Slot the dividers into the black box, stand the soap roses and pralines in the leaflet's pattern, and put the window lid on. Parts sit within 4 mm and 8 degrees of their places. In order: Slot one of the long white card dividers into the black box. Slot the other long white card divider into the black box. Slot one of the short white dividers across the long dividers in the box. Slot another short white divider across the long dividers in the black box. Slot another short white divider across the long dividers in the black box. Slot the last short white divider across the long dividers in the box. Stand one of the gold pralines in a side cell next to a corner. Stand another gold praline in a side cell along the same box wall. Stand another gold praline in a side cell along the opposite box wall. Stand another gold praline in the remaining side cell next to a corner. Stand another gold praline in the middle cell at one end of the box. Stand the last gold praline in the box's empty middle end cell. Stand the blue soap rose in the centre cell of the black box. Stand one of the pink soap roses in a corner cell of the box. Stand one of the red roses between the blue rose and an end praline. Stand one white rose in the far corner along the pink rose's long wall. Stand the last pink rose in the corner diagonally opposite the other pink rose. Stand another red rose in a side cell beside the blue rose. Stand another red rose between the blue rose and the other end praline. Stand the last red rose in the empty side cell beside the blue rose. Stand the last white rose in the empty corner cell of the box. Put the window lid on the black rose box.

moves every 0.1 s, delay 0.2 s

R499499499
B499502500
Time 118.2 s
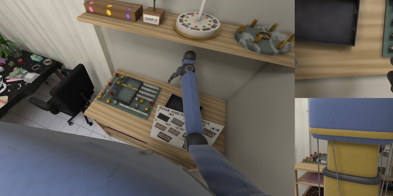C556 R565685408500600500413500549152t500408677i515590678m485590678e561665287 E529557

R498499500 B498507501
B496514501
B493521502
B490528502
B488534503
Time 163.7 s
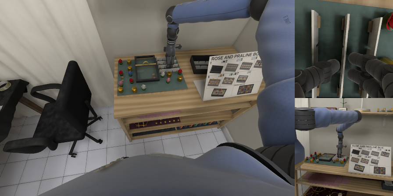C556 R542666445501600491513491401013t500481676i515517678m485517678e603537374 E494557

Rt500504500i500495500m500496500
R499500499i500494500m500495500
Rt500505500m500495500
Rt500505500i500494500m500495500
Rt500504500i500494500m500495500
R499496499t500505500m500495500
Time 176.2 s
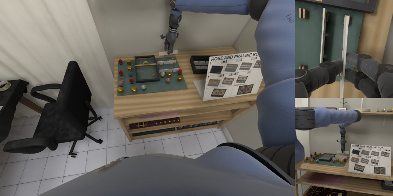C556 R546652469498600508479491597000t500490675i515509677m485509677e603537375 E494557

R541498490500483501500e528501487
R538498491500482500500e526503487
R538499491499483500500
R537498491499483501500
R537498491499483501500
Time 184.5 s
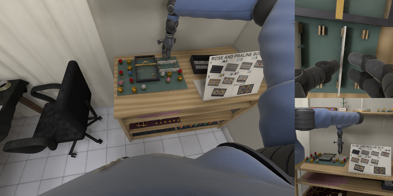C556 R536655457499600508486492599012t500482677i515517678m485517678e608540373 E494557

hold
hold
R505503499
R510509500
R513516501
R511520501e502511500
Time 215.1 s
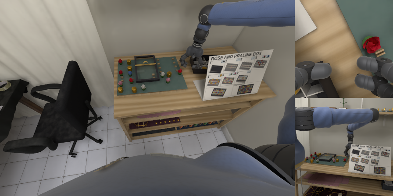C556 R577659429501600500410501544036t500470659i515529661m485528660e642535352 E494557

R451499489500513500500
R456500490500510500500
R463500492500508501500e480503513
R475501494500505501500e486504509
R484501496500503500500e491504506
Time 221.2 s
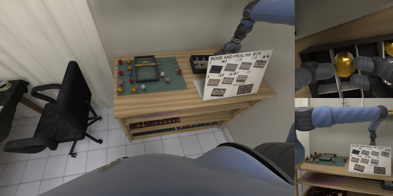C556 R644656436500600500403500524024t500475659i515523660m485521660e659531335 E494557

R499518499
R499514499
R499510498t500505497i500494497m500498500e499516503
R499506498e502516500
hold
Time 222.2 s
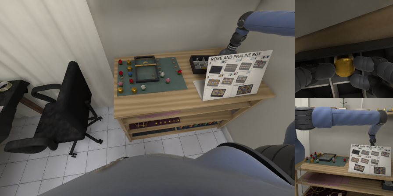C556 R644668436500600500403500523024t500475659i515523660m485521661e659540336 E494557

Rt500503499i500497499m500499500
Rt500501500i500499500m500499500
R499498499t500498500i500502500m500502500
Rt500497500i500503500m500503500
Rt500495500i500505500m500505500
Rt500495500i500505500m500507500
Ri500505500
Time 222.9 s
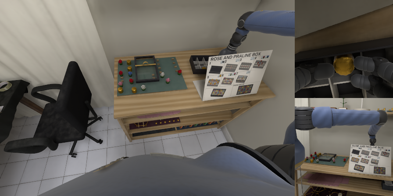C556 R644668436500600500403500524028t500473659i515524661m485523661e659540336 E494557

Rt500499500
Rm500503500
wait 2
Ri500501500m500501500
hold
Ri500501499m500500499
hold
R499493499i500499500
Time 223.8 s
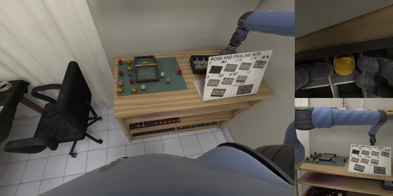C556 R644668436500600500403500523037t500470659i515530660m485529660e659540336 E494557

R499484499
R492478499m500499501
R479479499500499500500
R465484499499498500500
R453492500499498500500e486498515
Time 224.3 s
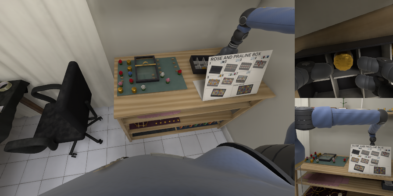C556 R643663436500600501403500524037t500470659i515529660m485529659e660538335 E494557

R447497500500498500500e484499517
R445498499500498500500e483501518
R446498499500498500500e481499519
R446499499500497500500
R445498500500497501500
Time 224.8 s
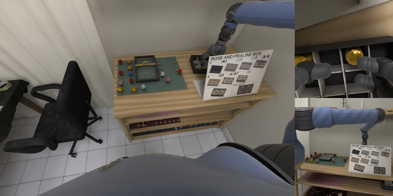C556 R618659437500600500402500520036t500470659i515529660m485528660e654535341 E494557

R445497500500497501500
R445499499e476501521
R445499499500498500500e472500523
R446498499500497500500e472502522
R445498500500497501500e472505521
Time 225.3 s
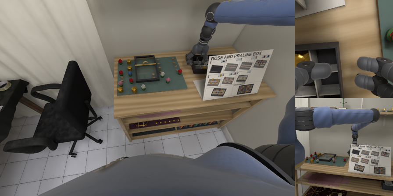C556 R588659437500600500401500515036t500470659i515529660m485528660e643534351 E494557

R445498500500497501500e470503521
R445499499500497500500e468503521
R446498499500497500500e467502520
R446498499500497501500
R445498499500497501500
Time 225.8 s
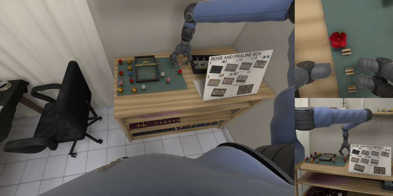C556 R559659438501600500400501510036t500470659i515529660m485528660e627535363 E494557

R446499499500497500500
R445498500500497500500e460502518
R445498500500497500500e458502517
R445498499500497500500e459503515
R446499499500497500500e458506514
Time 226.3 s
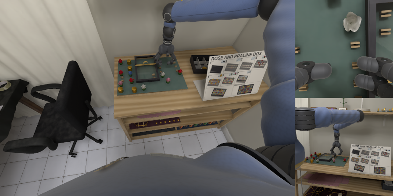C556 R529659438500600500400500504036t500470659i515529660m485528660e607535373 E494557

R446498500501497500500e456507513
R446499500501498500500e456505511
R445499499500498501500e454501509
R446498499500497501500e450491507
R447498500501497500500e447494506
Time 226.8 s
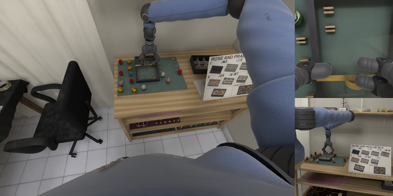C556 R499659439501600500400501499036t500470659i515529660m485528660e583537381 E494557

R447497500501498500500e450501504
R452500498e456506502
R461500499501499500500
R471500500
R482502499500499501500
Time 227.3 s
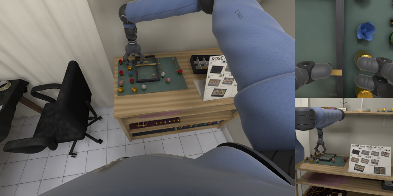C556 R471659439500600499400500495036t500470659i515529660m485528660e556534383 E494557

R490501498
hold
hold
hold
R499507500
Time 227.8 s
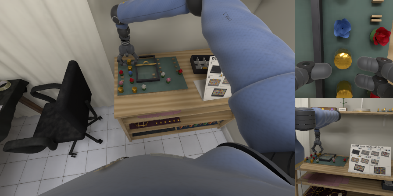C556 R462660439500600499400500494036t500470659i515529660m485528660e548536383 E494557

R499515500
R500518499
R500515498
R499507498
R499501499
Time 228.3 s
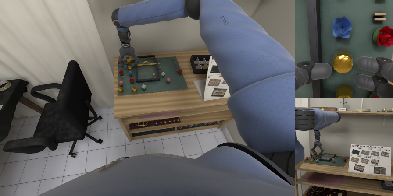C556 R462665439500600499400500494036t500470659i515529660m485528660e547540384 E494557

hold
hold
Rt500504500i500496500m500496500
Rt500505500i500495500m500495500
Ri500495500m500495500
Rt500503500i500495500m500495500
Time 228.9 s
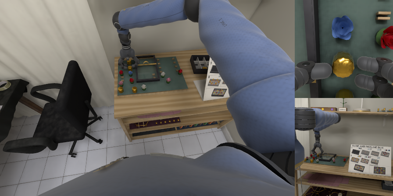C556 R462667439500600500400500494035t500471659i515528660m485528660e547541384 E494557

Rt500502500i500495500m500495500
Rt500499500i500499500m500495500
Rt500499499m500499499
Rt500502498i500498499m500499499
Rt500503498i500498499m500499499
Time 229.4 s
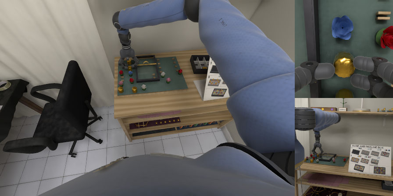C556 R462667439500600500400500494025t500474659i515523661m485521661e547541384 E494557

Rt500502499i500499499
Rt500503499i500497499m500498499
Rm500497499
Rt500504499i500496499
hold
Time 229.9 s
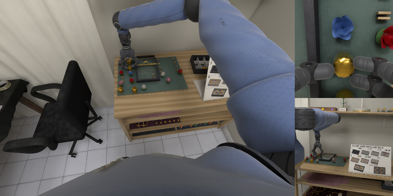C556 R462668439500600500400500494025t500474658i515523660m485521660e547541384 E494557

Rm500497499
R499497499
R499489499t500504498i500496498
R500478499
R502467499t500505498e501481499
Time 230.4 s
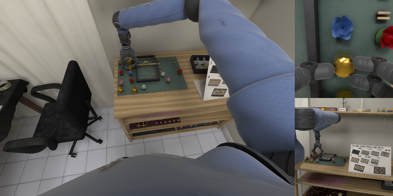C556 R462667439500600500400500494024t500474659i515522660m485520660e547541384 E494557

R507462499m500497499e506476498
R525472503500499499500
R544487506i500495498m500496498
R553495510t500505497
R554499509500499500500e539499498
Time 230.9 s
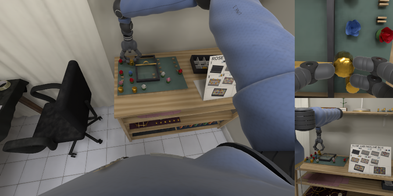C556 R471651441500600500400500493024t500475659i515522660m485520660e554530383 E494557

R554499508e540497496
R553498507500499500500e538498495
R553499507e536499494
R553498509499499499500e534500493
R553498509e531501493
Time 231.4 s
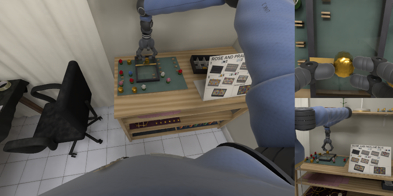C556 R500652445500600500400500491024t500475659i515522660m485520660e577528381 E494557

R554499508500499499500e533499491
R554499508e531500491
R553498508500499500500e530499490
R553498508500499500500
R553498508500499499500
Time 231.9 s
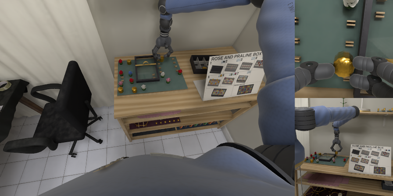C556 R530652450500600500401500489024t500475659i515522660m485520660e597527376 E494557

R554498508500499499500
R554498508500499499500e523501490
R553498508500499500500e520501491
R553498508500499500500e519502491
R554498508501499499500e517503492
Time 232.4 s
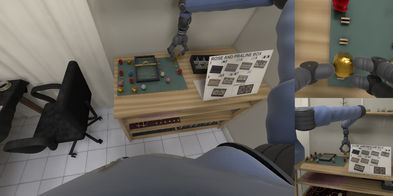C556 R560652455500600500401500487024t500475659i515522660m485520660e612526369 E494557

R553498508501499499500e515504493
R552498508500499499500e512505494
R553498509e510506495
R553498509500499499500e511513495
R550498507e511518496
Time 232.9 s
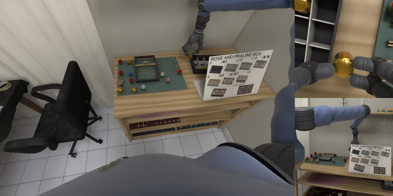C556 R590652460500600500401500485024t500475659i515522660m485520660e623526364 E494557

R544500505500499500500e506513498
R535502505e500509501
R521503503501500499500e498511503
R510504501e496509504
R504502499e495506504
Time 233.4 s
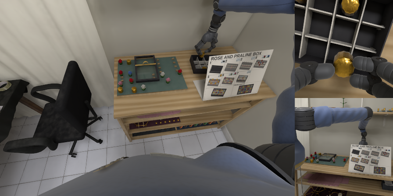C556 R614653464499600499401499484024t500474659i515522660m485520660e628530361 E494557

R500499499e495506504
hold
hold
R499504499
R499510500
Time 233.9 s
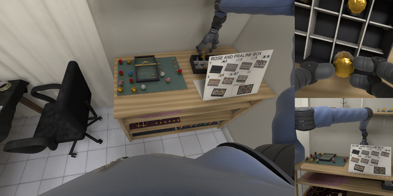C556 R616655464500600500401500484024t500474659i515522660m485520660e629532361 E494557

R499516500
R498518499
R499517498
R499514498
R499510499
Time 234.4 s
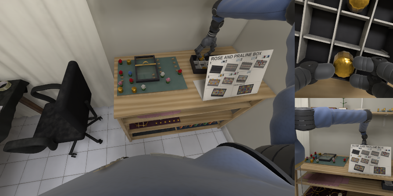C556 R616663465500600500401500484024t500475659i515522660m485520660e628536362 E494557

R499505499
R500502498
hold
hold
hold
